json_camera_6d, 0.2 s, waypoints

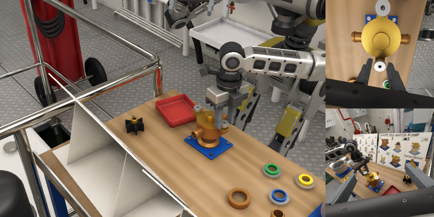R 86 -307 1160, -18 79 -59, -98 -10 17, 110. L 176 38 1062, 1 81 59, 86 -30 40, 33. Base. Camera 777, -1 -81 -59
{"right": {"position": [0.086, -0.307, 1.160], "rotation": [-0.074, -0.604, -0.793, -0.981, -0.101, 0.168], "gripper": 0.110}, "left": {"position": [0.176, 0.038, 1.062], "rotation": [-0.504, -0.504, 0.702, 0.864, -0.300, 0.405], "gripper": 0.033}, "base": [0.000, 0.000, 0.000]}

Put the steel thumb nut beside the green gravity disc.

{"right": {"position": [0.086, -0.307, 1.160], "rotation": [-0.074, -0.604, -0.793, -0.981, -0.101, 0.168], "gripper": 0.110}, "left": {"position": [0.176, 0.039, 1.062], "rotation": [0.368, -0.549, 0.750, 0.930, 0.210, -0.302], "gripper": 0.033}, "base": [0.000, 0.000, 0.000]}
